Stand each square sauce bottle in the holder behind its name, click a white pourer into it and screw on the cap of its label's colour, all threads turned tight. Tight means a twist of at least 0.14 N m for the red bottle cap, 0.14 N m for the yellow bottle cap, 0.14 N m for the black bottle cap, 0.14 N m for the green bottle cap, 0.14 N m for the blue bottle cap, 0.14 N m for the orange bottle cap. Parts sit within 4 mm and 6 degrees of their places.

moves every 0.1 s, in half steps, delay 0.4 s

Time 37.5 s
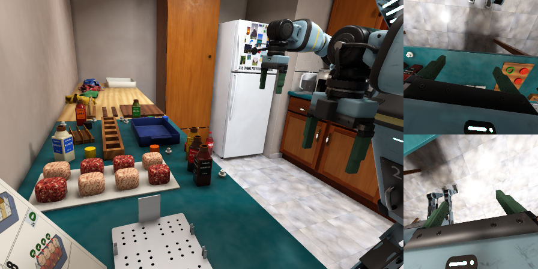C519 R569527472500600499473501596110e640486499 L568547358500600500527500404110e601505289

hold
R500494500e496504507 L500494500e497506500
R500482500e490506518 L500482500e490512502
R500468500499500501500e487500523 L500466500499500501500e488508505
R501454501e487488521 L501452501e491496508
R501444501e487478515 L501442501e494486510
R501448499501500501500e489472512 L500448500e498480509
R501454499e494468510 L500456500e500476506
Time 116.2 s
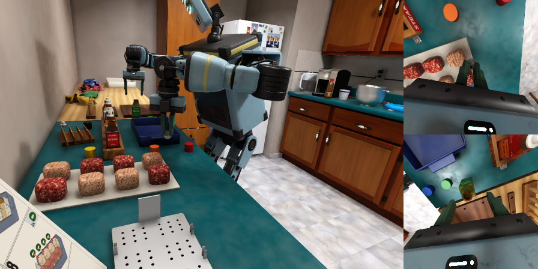C519 R410557566499600500403499476072e412512641 L475566431500600500599500488014e550514413

L387468531e395472564
L391470529
L406476524
L430486518
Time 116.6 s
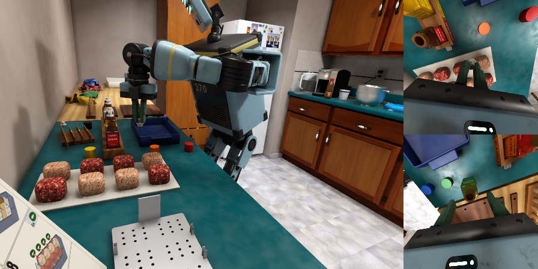C519 R411560567500600500404500474072e414513643 L447557439501600501599499489014e525511420

L458500508
L482514502
L496516499
L500510497
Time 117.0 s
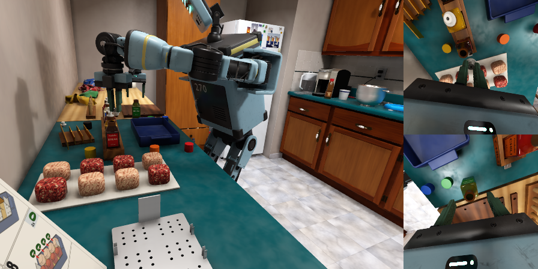C519 R411560567500600500404500474072e414513643 L425551445501600501599499489014e503506435

hold
hold
hold
L502508504
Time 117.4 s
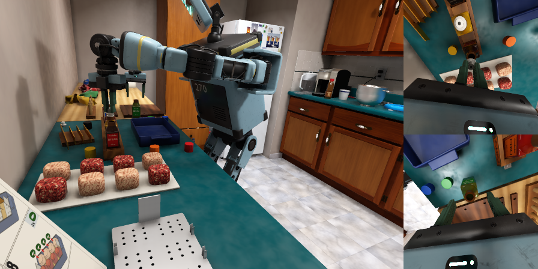C519 R411560567500600500404500474072e414513643 L422553446500600500599500489014e498506441

L502516507
L502520507
L500518503
L500518500
L500516500
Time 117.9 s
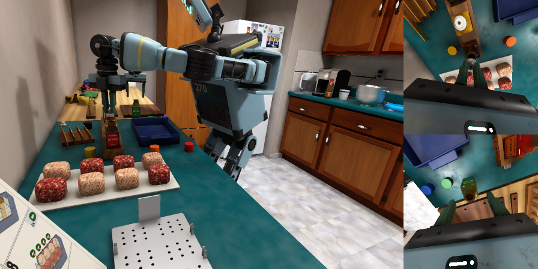C519 R411560567500600500404500474072e414513643 L422554446500600500599500489014e498507440

L500512500
L500508500
hold
hold
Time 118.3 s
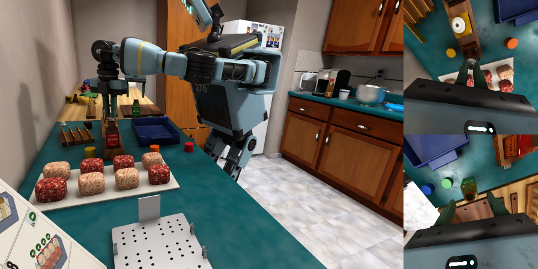C519 R411560567500600500404500474072e414513643 L422558447500600500599500489014e499509440

hold
L500514500
L500528500
L500534500
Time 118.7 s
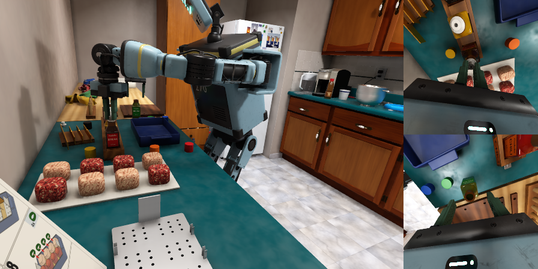C519 R411560567500600500404500474072e414513643 L422560447500600500599500489014e499510440

L500542500
L500542500
hold
hold
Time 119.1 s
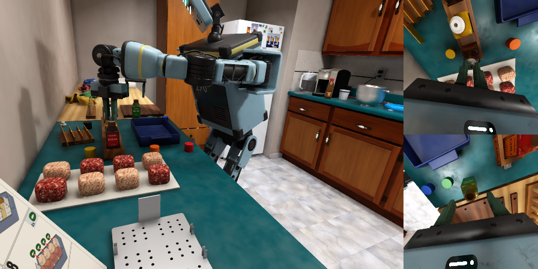C519 R412560567500600500404500474072e414513643 L422561447499600500599501489014e499511440

hold
R499532499500504500500 L500522500
R500564503500506500500 L500508500501500499515e500494497
R500582503500504500500 L500504500e500492497
R501578501
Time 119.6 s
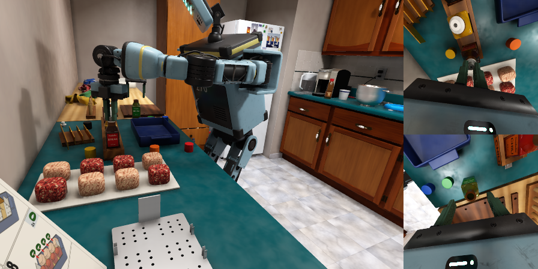C519 R412560567500600500404500474072e414513643 L422561447499600500599501489014e499511440

R501556499
R501530499499500499467
R500512500499504499500
R499504501500506500500
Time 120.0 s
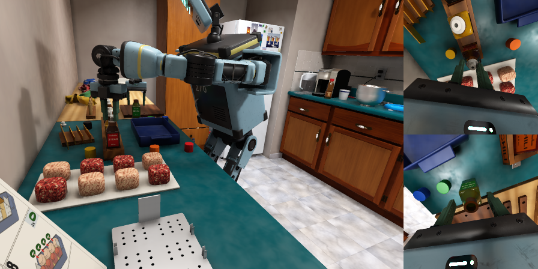C519 R412572568500600500403500477072e414516644 L422561447500600500599500489028e499510440

hold
hold
hold
R501502499500500500493
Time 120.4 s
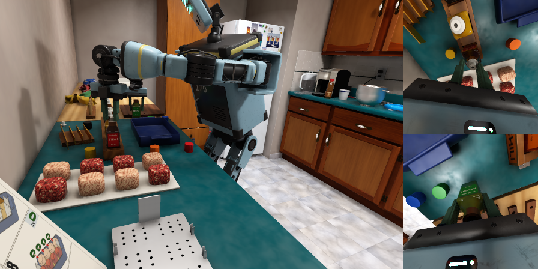C519 R412580568500600500402500479046e415518644 L422561447500600500599500489028e499510439

R501502499500500500504
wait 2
R499484499 L500486500
R503462494 L507468501
R520438472 L536458511
R539426447499498501500e464486444 L571468523
R551434419500496503500e447488410 L594498527
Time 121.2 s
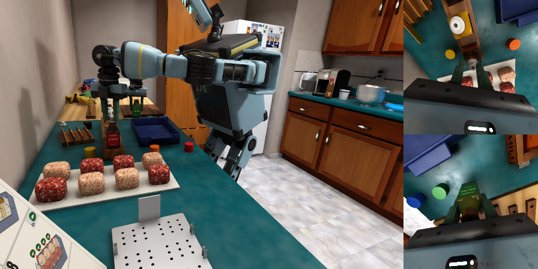C519 R412580568500600500402500479045e415518644 L422561447500600500599500489028e499510439

R553454402501492501500e441496383 L605530532501500499500
R543476388501490499500e447504364 L611550535
R526486378499490499500e461504361 L611550538501500499530
R501496375500488500500e474504370 L614550537
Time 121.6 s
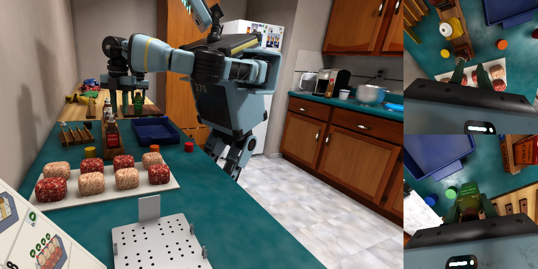C519 R417567560499600499402499478045e411516638 L432554450499600500599501489029e505508434

R476500377500486500500e488502382 L617552537500500497500
R448500387500488500500e496500405 L614550537
R426502397499490501500e501500421 L611550538
R411504413499490501500e505498435 L607548536
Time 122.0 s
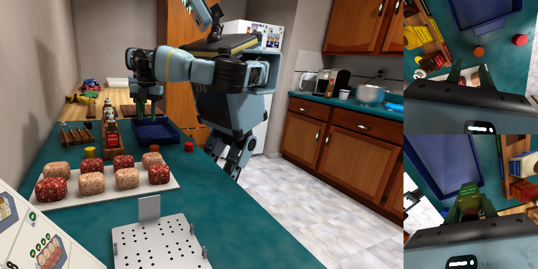C519 R425562535500600500404500471045e400516610 L455563458499600500599501488046e521513422

R407504427499492501500 L601546534
R422508452 L575540524
R450516474 L543536515
R474516490 L517526508
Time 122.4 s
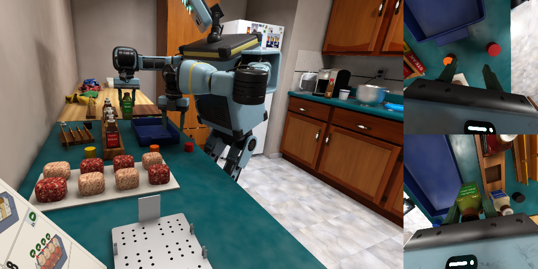C519 R413562512501600501407501463045e399516588 L478574465500600500599500488059e536518416

R490512499 L506516503
R499506501 L500508500
R499502501
hold
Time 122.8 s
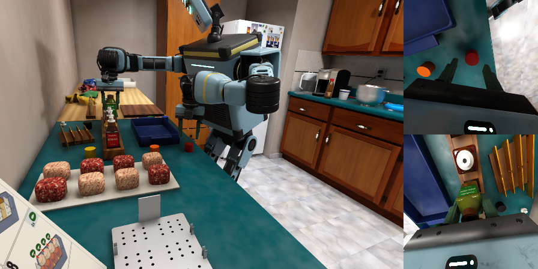C519 R400565503500600500408500461045e400516578 L492582470500600500599500488059e546523414

hold
R500500500
hold
hold
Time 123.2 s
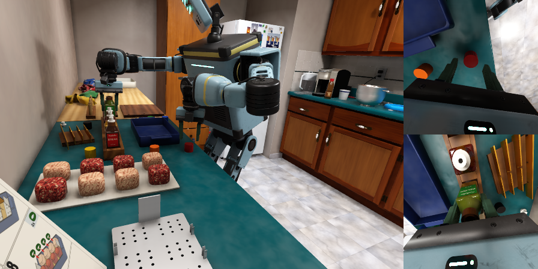C519 R399566503500600500408500461045e400517578 L492583470500600500599500488059e546525415

R500504503
R499512504500498500500
R497524503
R497534500
R500540500
R501540501
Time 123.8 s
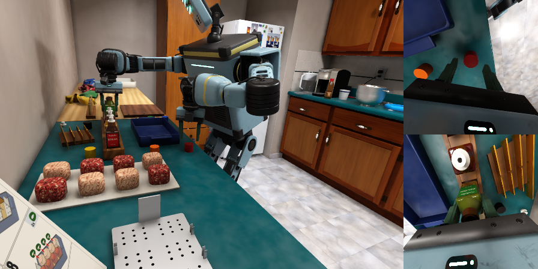C519 R399567503500600500408500461045e400517579 L492583470500600500599500488059e546525415

R500530500
R500520500
hold
hold
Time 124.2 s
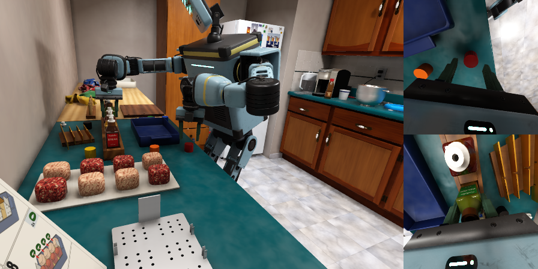C519 R399575503500600500408500460045e400521579 L492583470500600500599500488059e546525415

R500502500 L501518499500502500500
R500504500500500500518 L501536499500504500500
L500546500500504500500
L499546499e500516503
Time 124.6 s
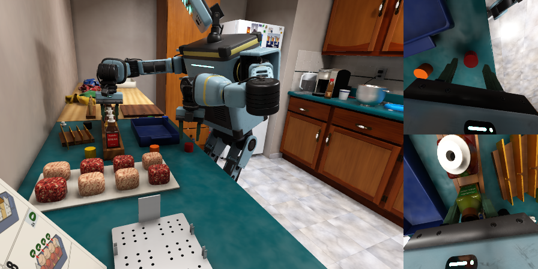C519 R399578503500600500408500460045e401523579 L492583470500600500599500488059e546525415

L499534499
L500516500500500500473
L500506500500498500500
L500502500500496500500
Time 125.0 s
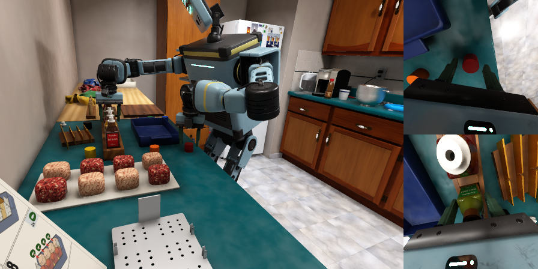C519 R399579503500600500408500460063e401523579 L492591470500600500599500486059e547528415

hold
hold
R500482500 L500482500500500500494
R499458501e497474500 L494462497500498500500
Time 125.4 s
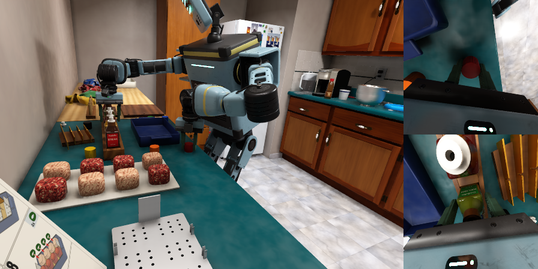C519 R399579503500600500408500460063e401523579 L492594470500600500599500487036e546530416

R495422506e495456506 L471440490500492500500
R485400516500500500496e494450513 L447426482500484500500
R465400539e493452532 L425426473500468500500
R447416560501502499500 L412432467500452500500
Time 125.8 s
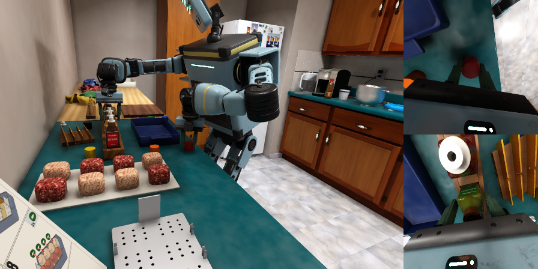C519 R399578503500600500408500460063e400523579 L492593470500600500599500488036e546529415

R440450567 L405440466500444500500
R445478561 L400446465500442500500
R464494540 L399450463499442501500
R481498521501500501500 L400450462499442501500e438470525
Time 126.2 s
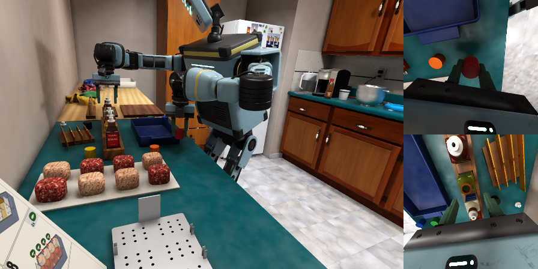C519 R394556509500600499408499460059e399513583 L480577465500600500600500506036e541522415

R492500509 L400450462499442501500e436466529
L399452460500442500500e431468538
L397452462499444501500
R501500499 L403454464499450501500
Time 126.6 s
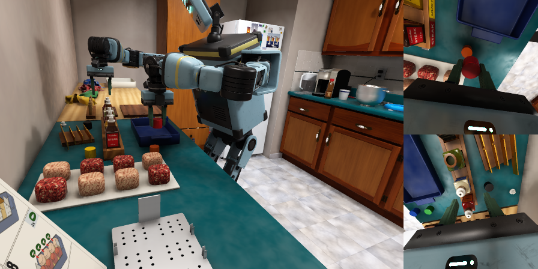C519 R384551520500600499408500461059e398510593 L459565457500600500588499547036e528517419

L418464469499466501500
L436476475499482501500
L464496484
L485512492
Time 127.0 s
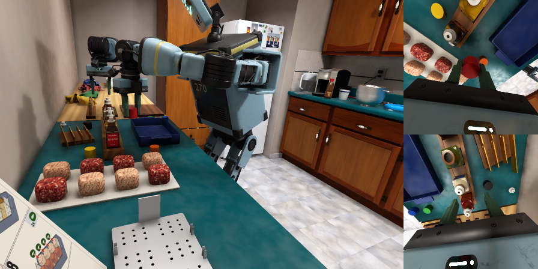C519 R383551520500600500408500461059e398510594 L437555449500600501561499579036e513510427

L497516497
L500510500
hold
hold
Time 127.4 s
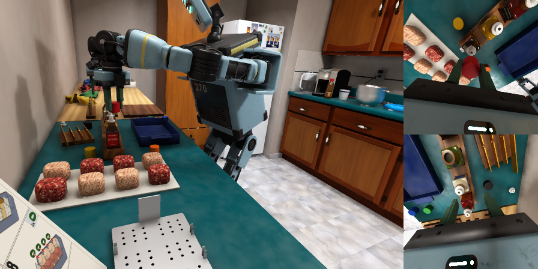C519 R383551520500600500408500461059e398510593 L426551445500600501550499586036e502506436

hold
L490504505
L484510509
L481518512
L484524509
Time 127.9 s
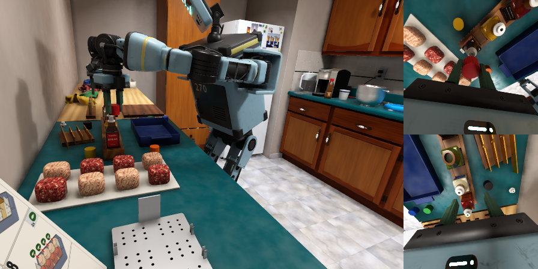C519 R384551520500600500408500461059e398510593 L426553445500600500551500586036e502508436

L490526505
L497524500
L500522500
L500518500
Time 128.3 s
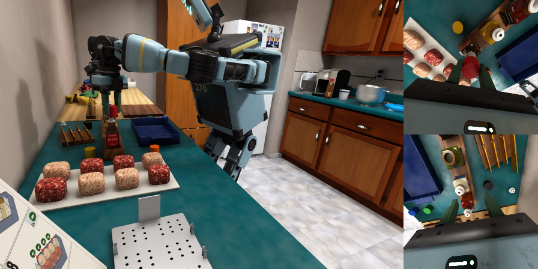C519 R384551520500600500408500461059e398510594 L424554446500600500551500586036e500508439

L500512500
L500508500
hold
hold
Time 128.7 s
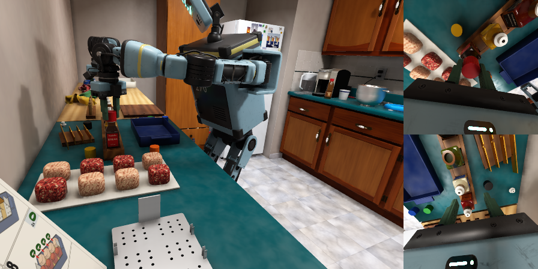C519 R384551520500600500408500461059e398510593 L422560447500600500551500586036e499511440

hold
L500500500500532500500e501494499
L500502500500568500500
L499502499499592501500
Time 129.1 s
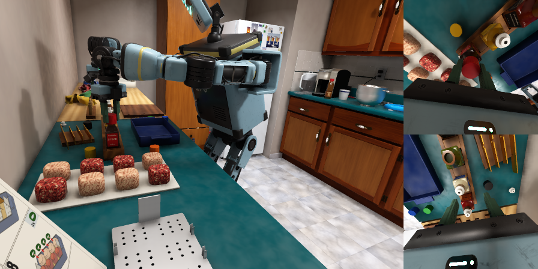C519 R384551520500600500408500461059e398510594 L422562447500600500551500586036e499512440

L499502499499604501500
L499502499499610501500e499494501
L497502497499614501500
L497502497499614501500
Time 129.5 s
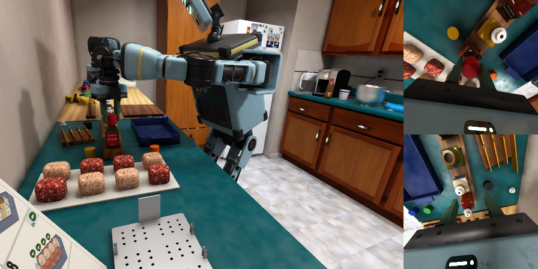C519 R384551520500600500408500461059e398511593 L422562447500600500564500577036e499512440

L496502499499612501500
L497502500499612501500e500496500
L497502500500614503500
L497502500500614503500
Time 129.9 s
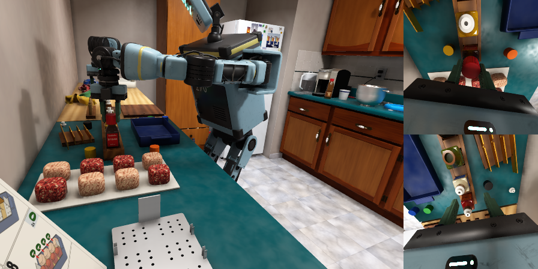C519 R384551520500600500408500461059e398510594 L422562447501600501600499500036e498511440

L497502500500612503500e501498499
L497502500500612503500
L497502500500614503500
L499502501500614503500
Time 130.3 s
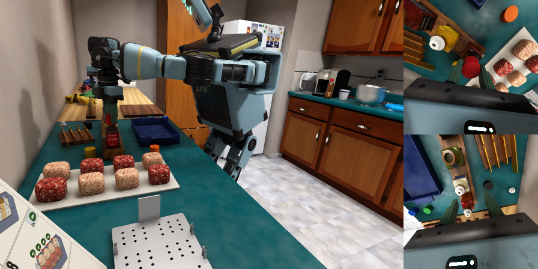C519 R384551520500600500408500461059e398511593 L422562447501600500567499426036e498511440

L499502501500614503500e504496496
L500502500499614501500
L500502500499612501500
L500502500500612500500
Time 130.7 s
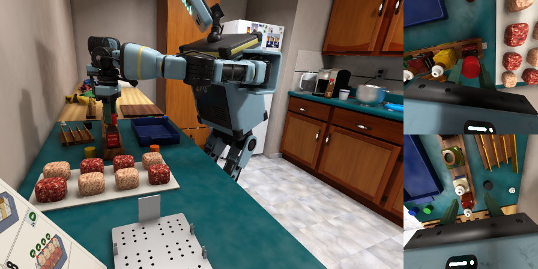C519 R384551520500600500408500461059e398510593 L421563447501600500501500400036e498511441

L500502500500614500500e501498499
L500502500500614503500
L500502500500612503500
L500502500500612503500e500498497
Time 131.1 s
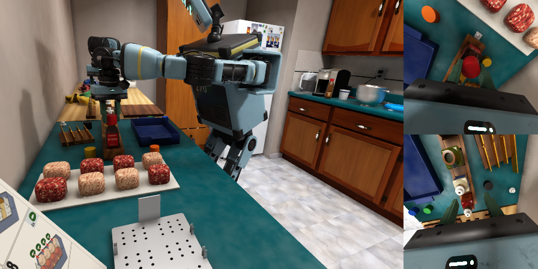C519 R384551520500600500408500461059e398510593 L422563448500600499419500441036e498511440

L499502499499614501500
L499502499500614503500
L499502499500612503500
L500502497500612503500e500496497
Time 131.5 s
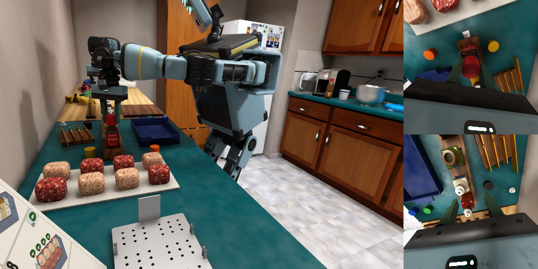C519 R384551520500600500408500461059e398511593 L422563448500600500402500520036e499511439

L499502499499606501500
L499502499499568501500
hold
L499502499501504501500
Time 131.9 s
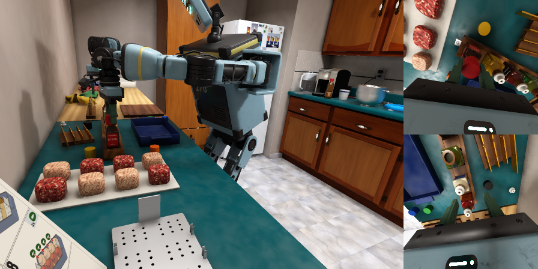C519 R384551520500600500408500461059e398511593 L422563448500600500440500580036e499511439

hold
hold
L500502500500500500512
hold
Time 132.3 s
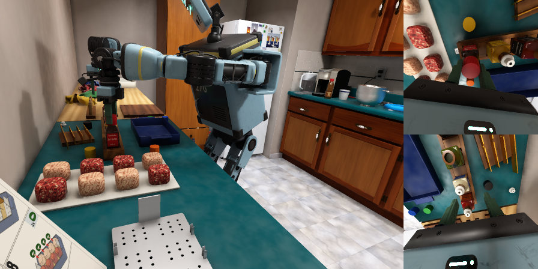C519 R384551520500600500408500461059e398510593 L422563447500600500497500600036e499511439

hold
hold
L500500500500492500500
L499500501500462500500
